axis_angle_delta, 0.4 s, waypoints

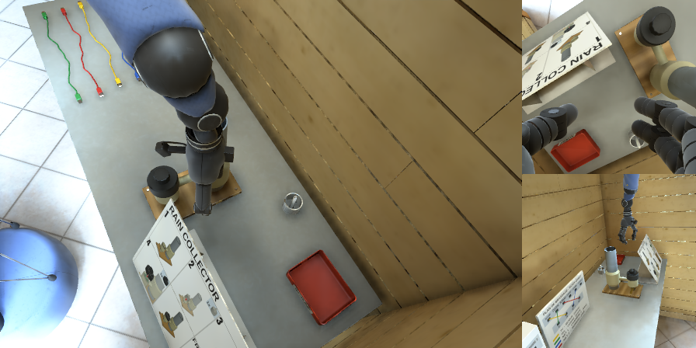R 447 -810 339, 0 -2 -100, 92 39 0, 66, tips 0 -49 177, 15 39 178, -15 39 178. Base. Camera 178 -982 971, 49 12 -87, 43 -89 12

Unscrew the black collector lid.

position: 0.0 10.0 -0.4; rotation: 0.10 0.05 -0.99 6.3; gripper: 5.1; thumb: 0.0 1.0 0.0; index: 0.0 -0.4 0.0; middle: 0.0 -0.4 0.0
base: 0.0 0.0 0.0
